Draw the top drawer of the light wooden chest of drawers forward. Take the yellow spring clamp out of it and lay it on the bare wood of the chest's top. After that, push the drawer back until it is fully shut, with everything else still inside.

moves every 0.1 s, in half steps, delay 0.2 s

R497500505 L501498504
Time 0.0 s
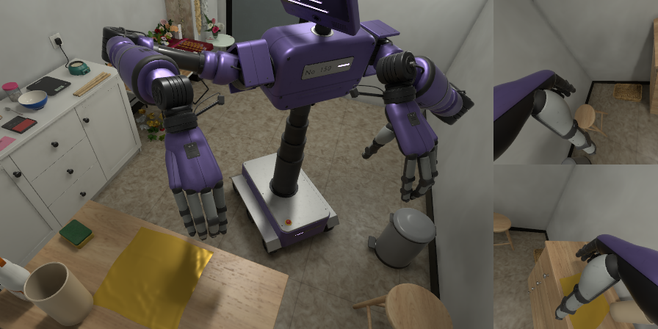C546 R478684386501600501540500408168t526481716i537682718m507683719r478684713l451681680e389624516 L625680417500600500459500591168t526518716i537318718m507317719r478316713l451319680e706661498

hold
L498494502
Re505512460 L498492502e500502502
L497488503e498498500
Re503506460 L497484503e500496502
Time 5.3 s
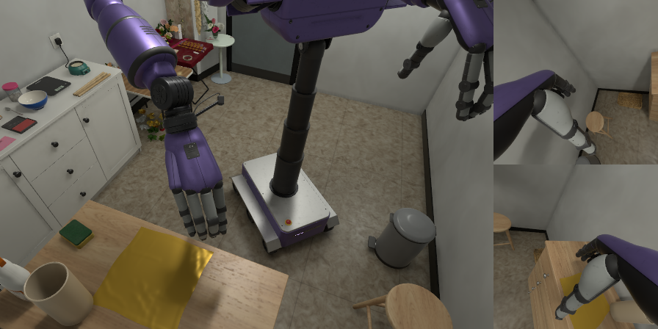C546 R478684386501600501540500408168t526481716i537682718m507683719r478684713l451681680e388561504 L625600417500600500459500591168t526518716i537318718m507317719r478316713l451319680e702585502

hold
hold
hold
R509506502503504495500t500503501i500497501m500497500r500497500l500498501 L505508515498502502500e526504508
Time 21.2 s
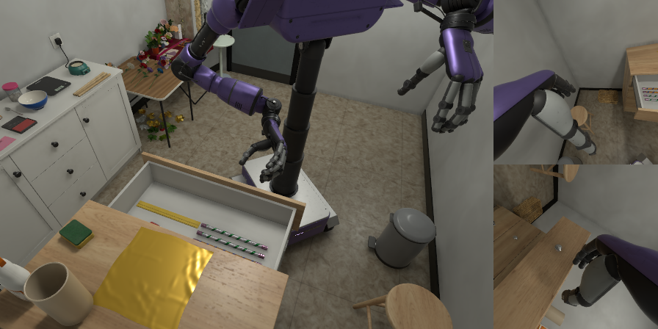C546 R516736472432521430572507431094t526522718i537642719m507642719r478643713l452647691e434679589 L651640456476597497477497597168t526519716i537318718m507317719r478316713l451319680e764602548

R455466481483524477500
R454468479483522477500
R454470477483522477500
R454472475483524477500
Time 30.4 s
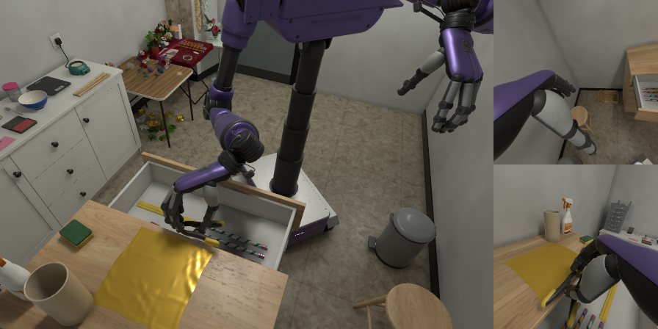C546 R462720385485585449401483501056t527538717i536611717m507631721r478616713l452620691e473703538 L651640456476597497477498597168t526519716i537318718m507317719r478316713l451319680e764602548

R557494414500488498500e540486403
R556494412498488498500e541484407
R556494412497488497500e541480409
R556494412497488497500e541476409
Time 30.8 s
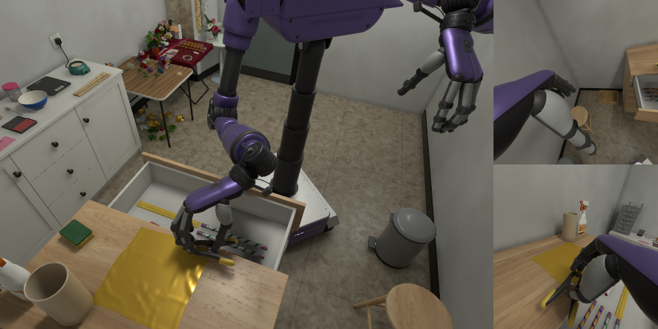C546 R474719366489586450402483494056t527538717i536611717m507631721r478616713l452620691e480702520 L651640456476597496477498597168t526519716i537318718m507317719r478316713l451319680e764602548

R555498414500488498500e542474411
R549508424500490498500e538474422
R541516438500490498500
R525524466498492498500
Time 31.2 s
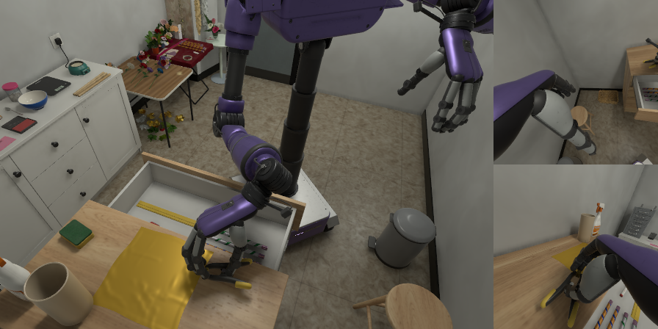C546 R486719346492586450402483487056t527538717i536611717m507631721r478616713l452620691e487698503 L651640456476597496477498597168t526519716i537318718m507317719r478316713l451319680e764602548

R510530490
R499532504495496497500
R497528505t499511498i500501500m500488497
R499518504t500504499m500496499
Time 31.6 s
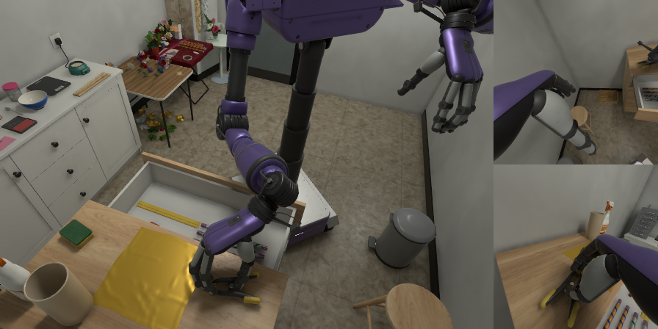C546 R491725339494587451403483483056t527538717i536611717m507631721r478616713l452620691e491695497 L651640456476597497477498597168t526519716i537318718m507317719r478316713l451319680e764602548

Rt500499500m500501500r500502501l500501500
Rt500498500i500502500m500502500r500503501l500503500
Rt500497500i500503500m500503500r499504501l500504500
Rt500496500i500504500m500504500r499506501l500505500
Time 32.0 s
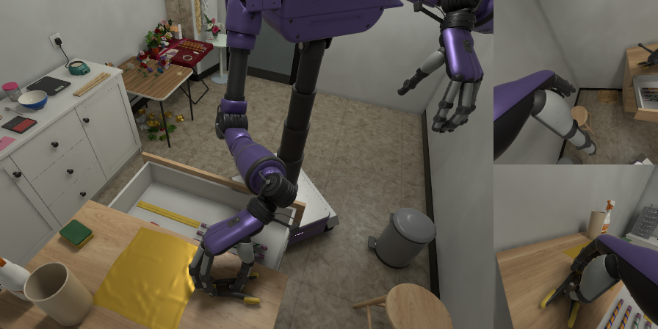C546 R491727339494586450403483483059t527536717i536612717m507632721r479617712l452620691e490696498 L652640456476597497477498597168t526519716i537318718m507317719r478316713l451319680e764602548

Rt500489500i500519501m500509499r499523501l500518500
Ri500522502r500525501l500520500
Ri500517501m500502498r500523500
Rt499493500m500499499r500507499
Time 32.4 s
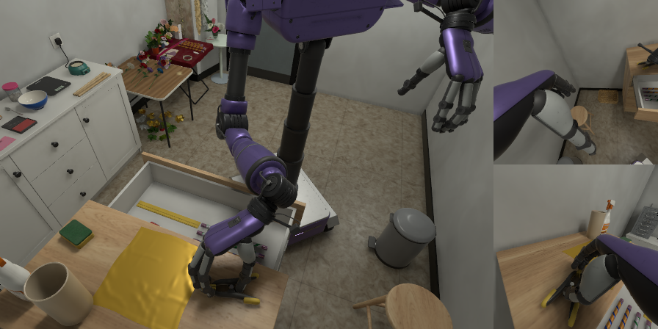C546 R491727339494586450403483483077t527530717i537627718m507640720r478632713l452636692e491696498 L652640456476597497477498597168t526519716i537318718m507317719r478316713l451319680e764602548

Rt498493501i500503501m500498500r500499500
Rt498493501i500501500m500499500r500496500
Rt498493501
Rt497493500r500498500
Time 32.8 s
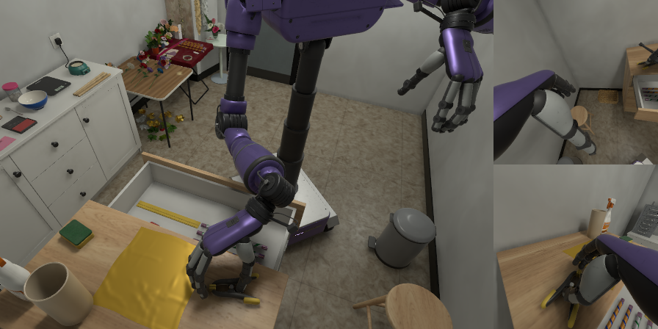C546 R491727339496586449403485482086t528527717i537639720m507640719r478643713l452644691e490696499 L651640456476597497477498597168t526519716i537318718m507317719r478316713l451319680e764602548

Rt497493500i500501500
Rt497493500
hold
R501506504t496490500i500503500m500503500r500503500l500502500
R501492504t496490500
R501472506t496490500
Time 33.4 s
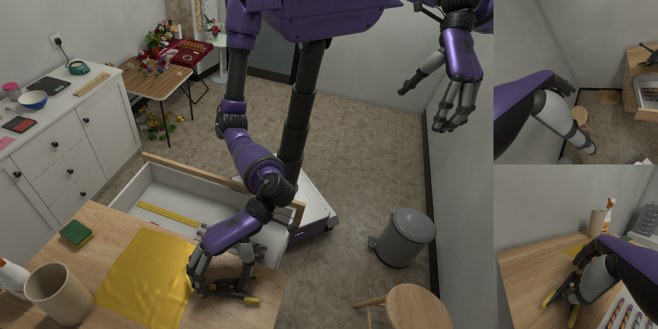C546 R491727339496586449403485483088t527525718i537639719m507639719r478640713l452644691e490696499 L651640456476597497477498597168t526519716i537318718m507317719r478316713l451319680e764602548

R503446514499498504500t499497500e501488477
R504430526497494507500t502504500
R504442554496492509500t502506500
R507462578494490511500t502505500
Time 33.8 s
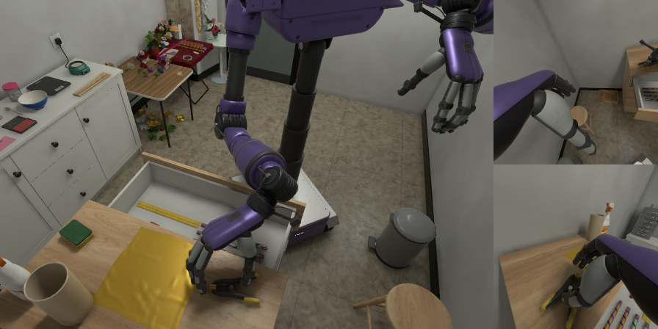C546 R492719341494585448403483482100t524516718i537642719m507642719r478643713l452646691e489696499 L652640456476597497477497597168t526519716i537318718m507317719r478316713l451319680e764602548

R509482598494490511500e469522564
R512490608495490513500e465518573
R513498612495490513500t500501500e468516579
R515502613496490511500e470512578
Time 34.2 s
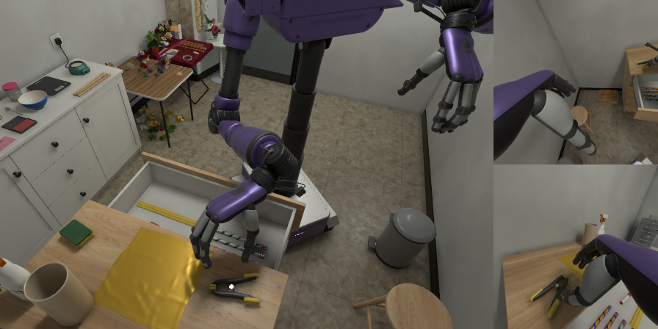C546 R494711358491583445407474475094t526521718i537642719m507642719r479643713l452646691e482700511 L651640456476597497477497597168t526519716i537318718m507317719r478316713l451319680e764602548

R513508614498490511500e471508574
R513508612498490511500e471502574
R513508612499492513500e471498572
R513508612499492513500e472494570
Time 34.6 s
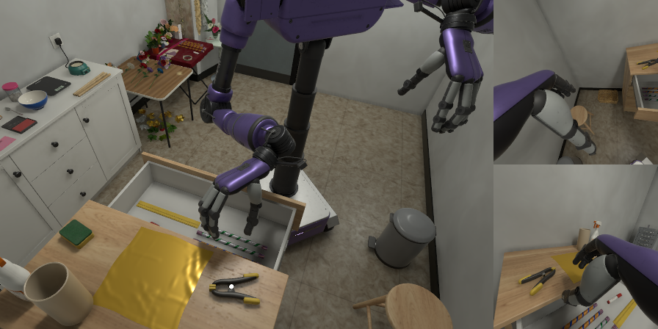C546 R497711382488579440412464469094t526522718i537642719m507642719r479643713l452646691e472703533 L651640456476597497477497597168t526519716i537318718m507317719r478316713l451319680e764602548

R513512612498490511500e470492570
R511514612500490510500e468488569
R511516612503490512500e470484566
R508516611503490512500e471480564
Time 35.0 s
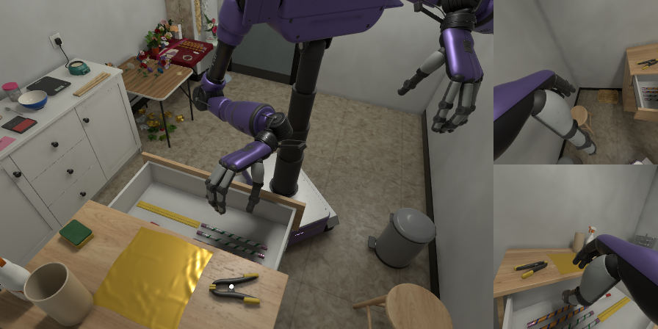C546 R500712405485576437418455464094t526522718i537642719m507642719r479643713l452646691e461700554 L652640456476597497477497597168t526519716i537318718m507317719r478316713l451319680e764602548

R508522611502490510500e471476562
R506526609502490510500e470474560
R502530610505490511500e469472556
R499534609505490513500e470470552
